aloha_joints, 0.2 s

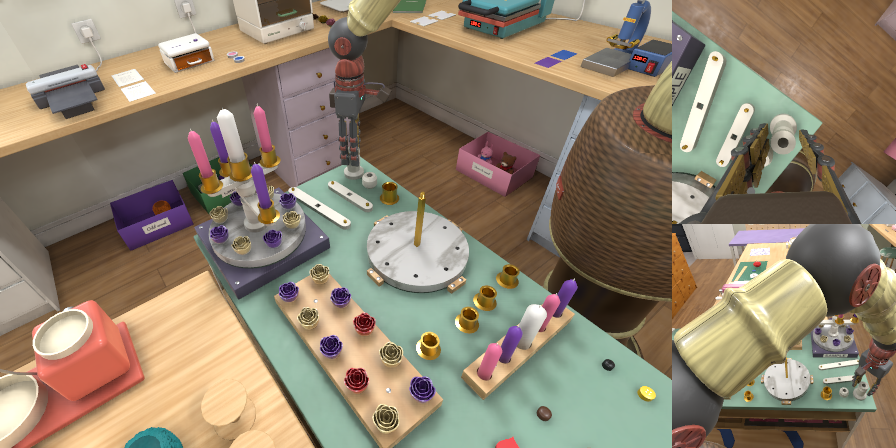R joints 0 41 23 76 0 40 0, 700 -1 69, 0 0 -100, 0 -100 0, 49. Torso joints 276. Camera 468 812 639, 25 -67 -70, -96 -28 -7
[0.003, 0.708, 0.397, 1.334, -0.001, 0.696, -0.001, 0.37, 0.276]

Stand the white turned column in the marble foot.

[0.004, 0.711, 0.403, 1.336, 0.000, 0.680, -0.003, 0.21, 0.276]
